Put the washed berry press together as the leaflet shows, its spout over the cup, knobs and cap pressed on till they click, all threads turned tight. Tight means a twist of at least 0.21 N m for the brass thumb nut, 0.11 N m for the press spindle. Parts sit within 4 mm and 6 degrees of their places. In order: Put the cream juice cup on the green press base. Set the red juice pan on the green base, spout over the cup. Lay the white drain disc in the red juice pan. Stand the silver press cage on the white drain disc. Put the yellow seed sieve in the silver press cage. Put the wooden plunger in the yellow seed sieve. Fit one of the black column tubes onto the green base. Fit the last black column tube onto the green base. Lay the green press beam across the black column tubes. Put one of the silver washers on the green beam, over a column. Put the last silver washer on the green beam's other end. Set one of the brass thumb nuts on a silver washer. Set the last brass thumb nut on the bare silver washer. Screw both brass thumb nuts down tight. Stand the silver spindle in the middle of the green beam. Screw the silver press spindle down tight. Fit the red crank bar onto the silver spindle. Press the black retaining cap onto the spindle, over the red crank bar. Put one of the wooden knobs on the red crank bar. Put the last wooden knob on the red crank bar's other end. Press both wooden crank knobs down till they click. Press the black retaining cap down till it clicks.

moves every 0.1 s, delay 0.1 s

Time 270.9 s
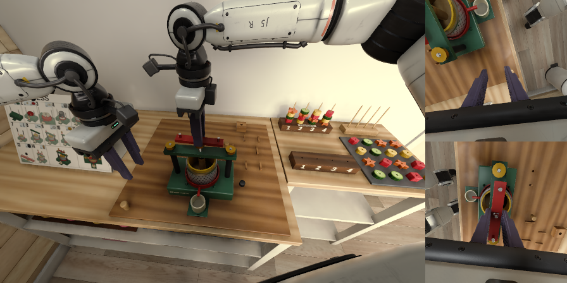C545 R490577330500600500516500599024e563504310 L445586312500600500472500404039e387521264 E486545

R500500500500497500500
hold
hold
R500500500500499500510
hold
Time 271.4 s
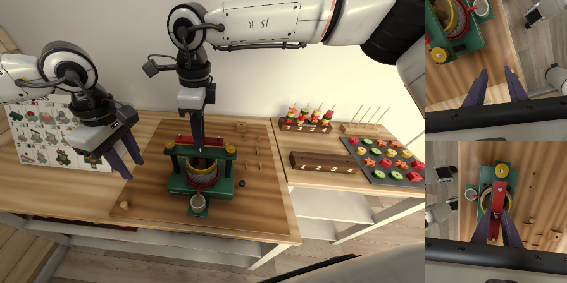C545 R490577330500600500511500599024e563504310 L445586312500600500472500404039e387521264 E486545

R500500500500500500500
hold
hold
hold
R501496500
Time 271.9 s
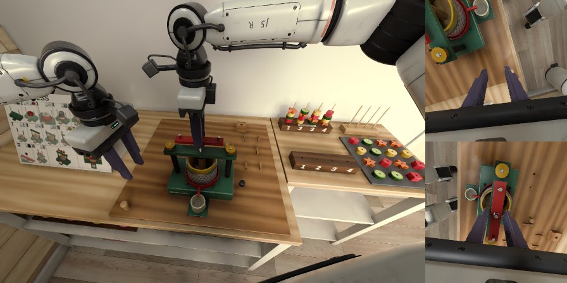C545 R490577330500600500511500599034e563504310 L445586312500600500472500404039e387521264 E486545

R502490500500500501500
R507483499500500502506
R516478498500500503500
R528479498501500505500
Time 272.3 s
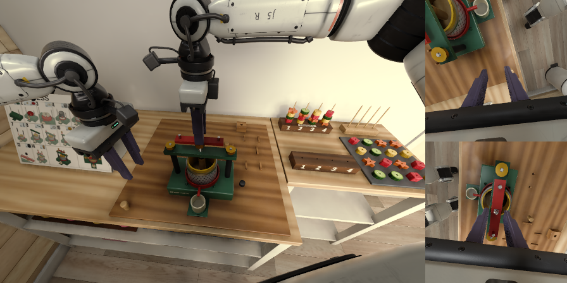C545 R493571330498600500511500599034e568502309 L446587312500600500472500404039e387521264 E486545

R540486496501500506500
R547497495500500506500e557505484
R547507495500500506500
R541520496500500506500
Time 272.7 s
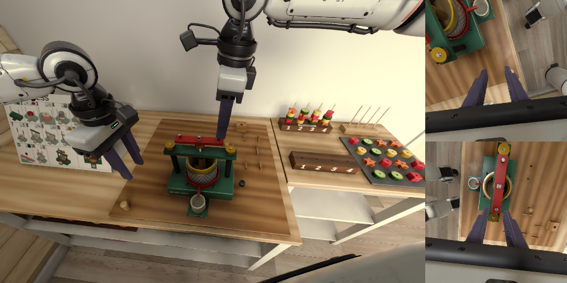C545 R510567328488599502511499599040e593504302 L445586312500600500472500404039e387521264 E486545

R532535497500500506500
R522545498500500505500
R513549499500500505500
R507550499500499506500
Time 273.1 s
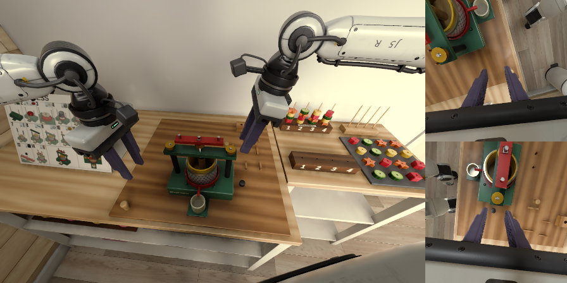C545 R523584327479598502511500599040e608517297 L445586312500600500472500404039e387521264 E486545

R505552500501499507500e513521493
R503551500501500507500e512520493
R502549500501500506500
R502544500501500505500
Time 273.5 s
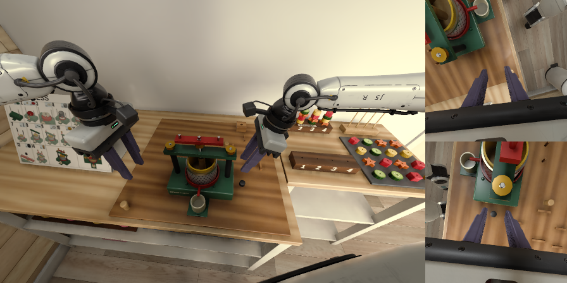C545 R525606326469595503510500599040e613527294 L445586312500600500472500404039e387521264 E486545

R502536500500500505500
R501526500
R501517500501500502500
R500509500
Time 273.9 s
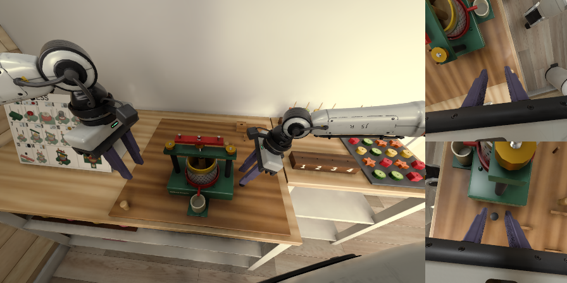C545 R526621326464593503510500600040e614533293 L445586312500600500472500404039e387521264 E486545

hold
R500500500
R500500500
hold
R500502500
R500505499
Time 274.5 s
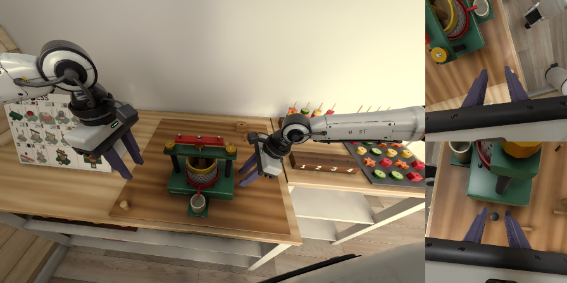C545 R526623326463593504510500600040e614533293 L445586312500600500472500404039e387521264 E486545

R500509499499501500500
R500513500
R500513500
R500508500
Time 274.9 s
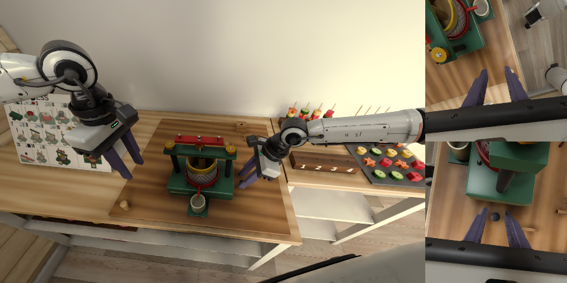C545 R526627326463593503511501599040e613535294 L445586312500600500472500404039e387521264 E486545

R500504500
R500502500
hold
hold
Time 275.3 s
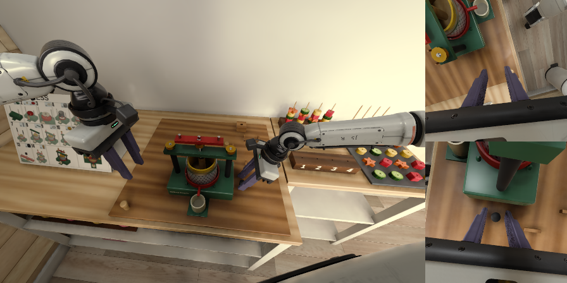C545 R526629326463593504511500599040e613535295 L445586312500600500472500404039e387521264 E486545

R500500500500500500470
hold
hold
hold
hold
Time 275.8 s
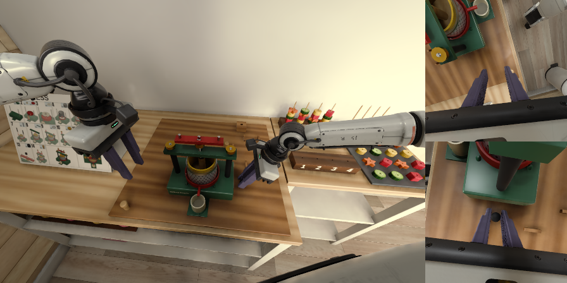C545 R526629326463593503511501599021e613535295 L445586312500600500472500404039e387521264 E486545

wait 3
R500493500e501494500 L498504499500498500500
R499484500 L495509498500495500500
R498471500 L490516496500490500500
R498459500500500500500 L486523494500485500500
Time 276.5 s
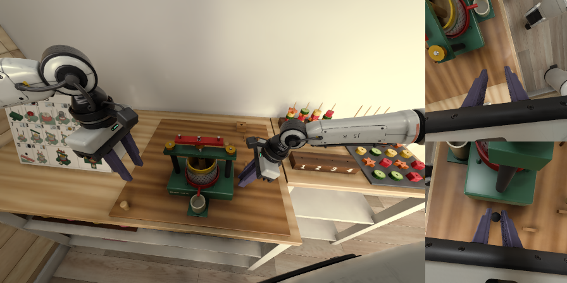C545 R526624326463593504511500599021e614533294 L444589311500600500477500403039e385523262 E486545

R497451501 L484527493500483500500
R496448500 L483529493500482500500
R496447500e500481497 L482530493500482500500
R496447500e500480497 L482530492500482500500
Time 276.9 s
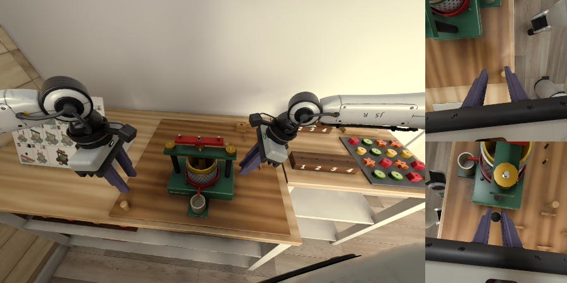C545 R524602326463593504511500599021e616526291 L437602308501600500504500400039e380529257 E486545

R494448500e497483500 L482528493501482500500
R492448501e493482503 L483526493500483501500
R487449502e487479507 L485522494500485501500
R481453502e483478510 L488518496500488500500
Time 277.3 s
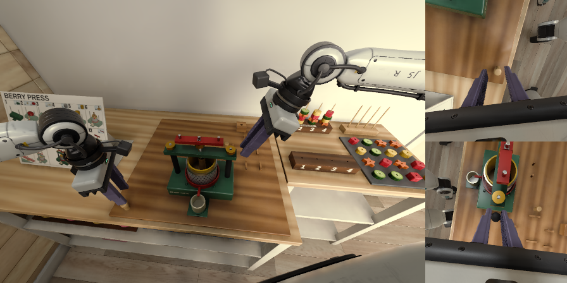C545 R521578327463593504511500599021e613517292 L429614305500600500530500405039e376534252 E486545

R471466503 L494513497500493500500
R462479504 L497508499500496500500
R455491505 L499504500500498500500
R452499506
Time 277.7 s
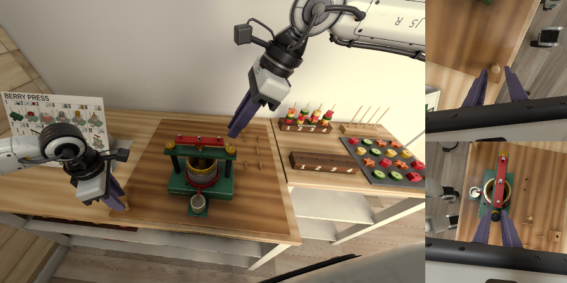C545 R507565328463593503510501599021e599509300 L426619304500600500540500409039e375535251 E486545

R458504505
R467506504e472494511
R479506502
R490506501
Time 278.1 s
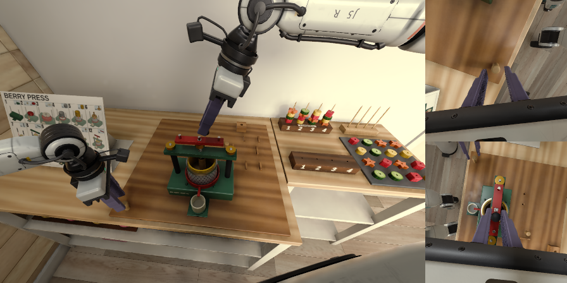C545 R490566330463593503510501599021e586507306 L426619304500600500540500409039e376535251 E486545

R497505501
hold
hold
hold
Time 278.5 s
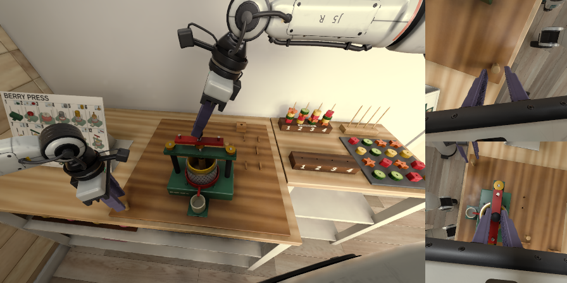C545 R488568330463593504511500599021e586507307 L426619304500600500540500409039e376535251 E486545

R500501500
R500503500
R499505500
R499505500
R500505500
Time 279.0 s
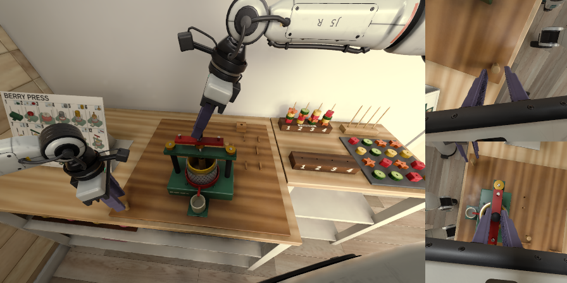C545 R488570330463593504511500599021e585508307 L426619304500600500540500409039e375535251 E486545

R500505500
R500505500
R500505500
R500504500
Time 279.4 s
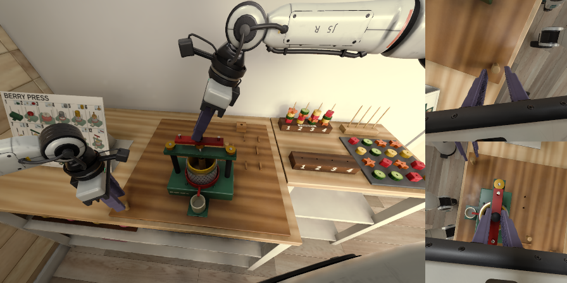C545 R488572330463593504511500599021e586509307 L426619304500600500540500409039e375535251 E486545

hold
hold
R500505500
R500509499
R500513499
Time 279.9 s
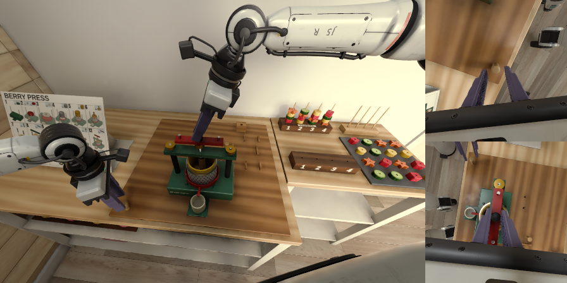C545 R488572331462592505511500599021e586509308 L426619304500600500540500409039e375535251 E486545

R500515499
R500515499
hold
hold
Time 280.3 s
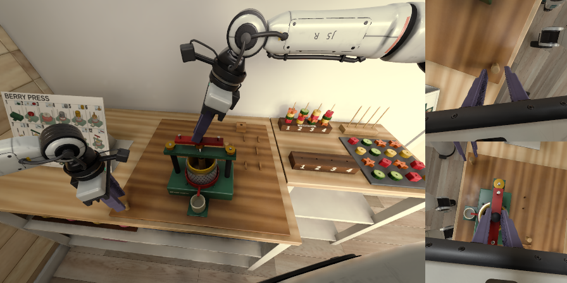C545 R488573331461592505511499599021e586510308 L426619304500600500540500409039e375535251 E486545

hold
R501508499
R501504499
R501501499
R500498499
hold
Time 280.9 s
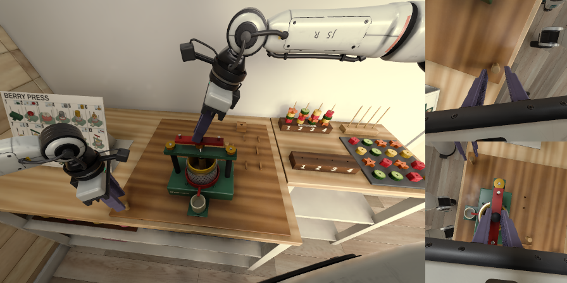C545 R488573330462593504511500599021e586509307 L426619304500600500540500409039e376535251 E486545

hold
R500500500500500500500
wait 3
R500500500500500500511
hold
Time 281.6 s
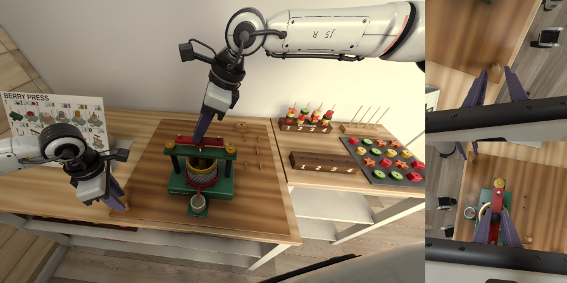C545 R488573330463593504510500599021e586509308 L426619304500600500540500409039e375535251 E486545

hold
hold
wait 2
R501497500 L500502500
R503491500500501499500 L500506501
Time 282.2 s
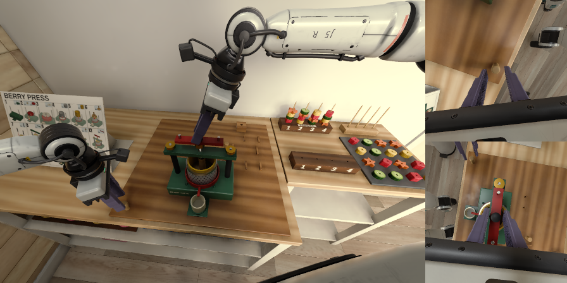C545 R488573330463593504510500599032e586509307 L426619304500600500540500409039e375535251 E486545

R509485502500503497500 L500510501
R518483506499504495500 L500515501
R529485510499505494500 L500516500
R540493515499507493500 L500512500
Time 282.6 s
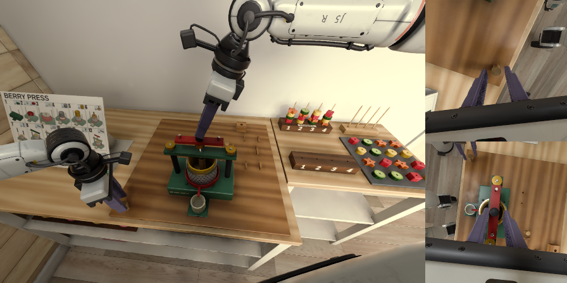C545 R494567332468595505515500599032e588506305 L426625304500600500540500409039e376538252 E486545

R547502517498508492500 L500507500
R550508518498508491500e516501492
R550512518498508491500e515501492
R548516517497508491500
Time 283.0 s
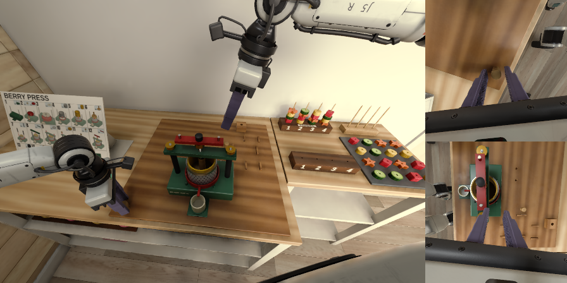C545 R515568340480598506527500596032e596507301 L426627304500600500540500409039e376539252 E486545

R546520515497508491500
R541526514497507491500
R535528512498507492500
R527525509498506494500
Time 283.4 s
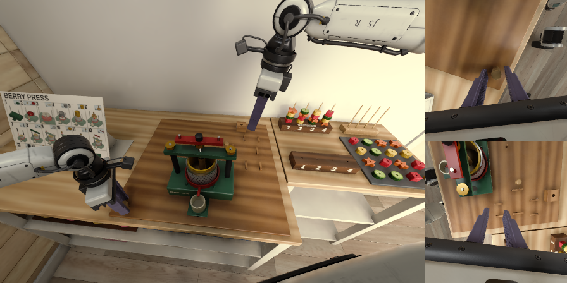C545 R534578346493600502538501593032e600511301 L426627304500600500540500409039e376539252 E486545

R519520506498504495500
R511514504499503496500
R505509501
hold
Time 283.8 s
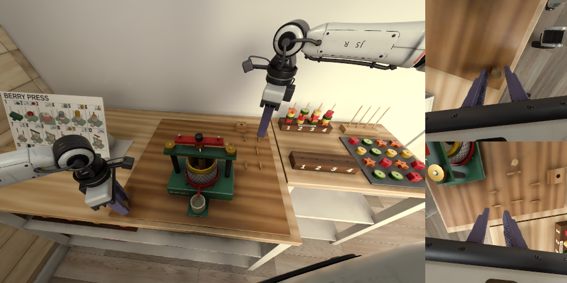C545 R542586348500600500543500590032e600514301 L426627304500600500540500409039e376539252 E486545

R500501500
L500500500500500500473
hold
hold
hold
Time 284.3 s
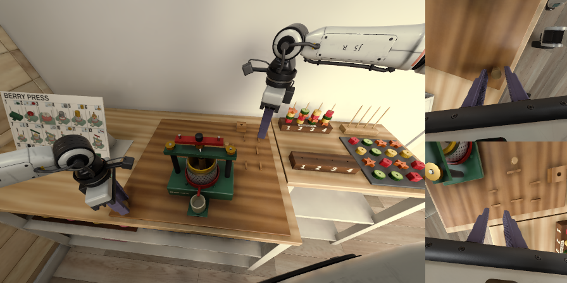C545 R542586348500600500544500590032e600514301 L426627304500600500540500409039e376539252 E486545

hold
hold
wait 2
R497503503500500500507 L502494501
R493508506 L505486503
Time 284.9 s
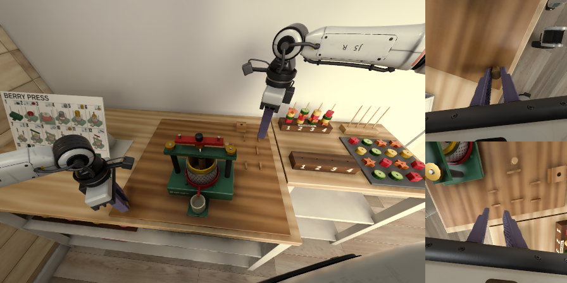C545 R542586349500600500543500590032e600514302 L426627304500600500540500409020e376539252 E486545

R487516512 L512477507
R482523517e477504514 L520468511
R478529521 L525462514
R476531523 L526460515
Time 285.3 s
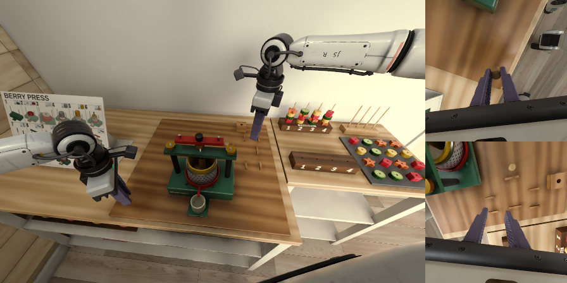C545 R535595355500600500544500590039e590516308 L433615308500600500540500409020e380533258 E486545

R474532524 L526458514
R474531524 L525457513e518479518
R475528523 L524457513e519476516
R476526522 L523456513
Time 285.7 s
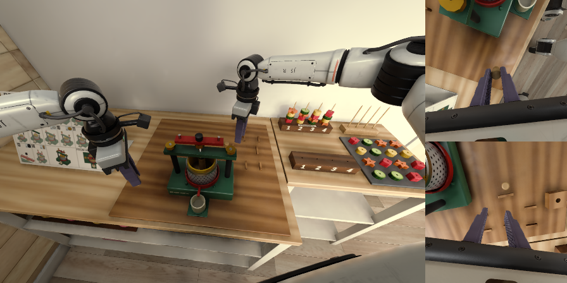C545 R524609365500600499543500590039e574525315 L444596314500600500540500409020e389524266 E486545

R480522518 L523456513
R486517513 L523456513
R492512508 L525458513
R496508505 L527460515
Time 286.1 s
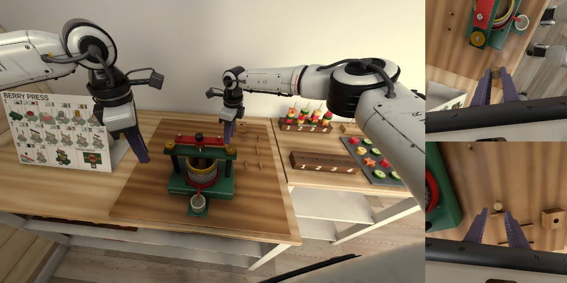C545 R516617372500600500543500590039e563532316 L455576320500600500540500409020e400515273 E486545

R498505502 L531467518
L534477519
L532489517
L526499515
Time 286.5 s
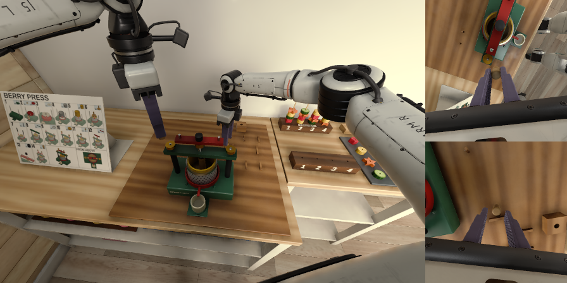C545 R516619373500600500543500590039e562533317 L469563327500600499540499409020e416509279 E486545

L517505511
L509506506
hold
L501501500
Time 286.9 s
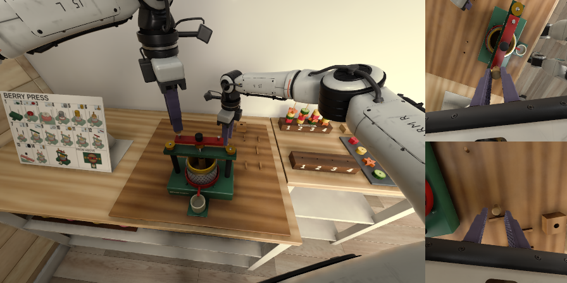C545 R516619373500600500543500590039e562533317 L476564331500600500540500409020e421510281 E486545

hold
L500500500
hold
L500502500
L500504500
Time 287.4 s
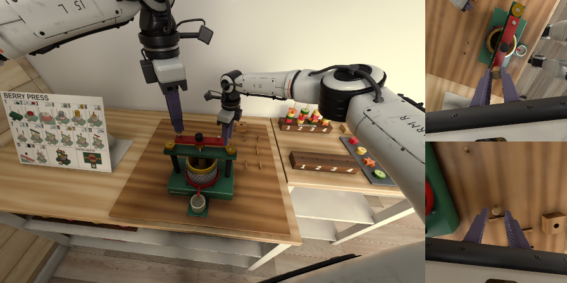C545 R516619373500600500543500590039e562533317 L476565331500600500540500409020e421510281 E486545

L500505500
L500505500
L500505500
L500505500
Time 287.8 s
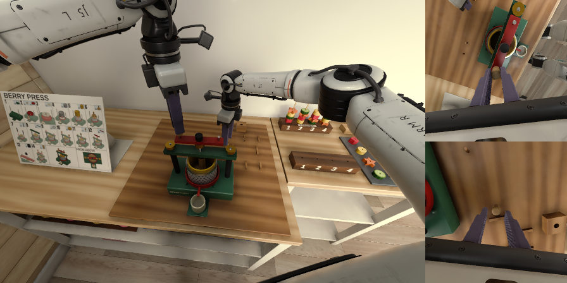C545 R516619373500600500543500590039e562533317 L476567331500600500540500409020e421511282 E486545

L500505500
L500505500
L500507500
L500500500
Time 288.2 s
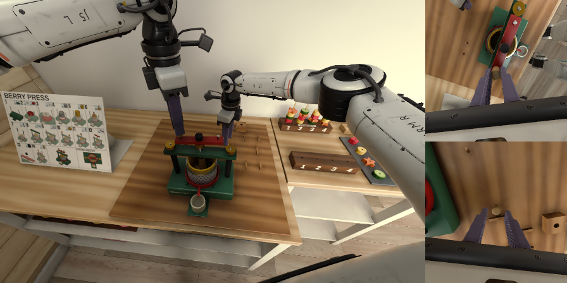C545 R516619373500600500543500590039e562533317 L476568332500600500540500409020e421512282 E486545

hold
hold
L500500500
hold
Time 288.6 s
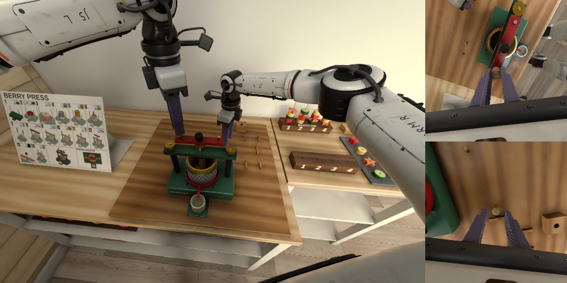C545 R516619373500600500543500590039e562533317 L476568331500600500540500409020e421512282 E486545

hold
L500501500
L500503500
L500504500
L500505500
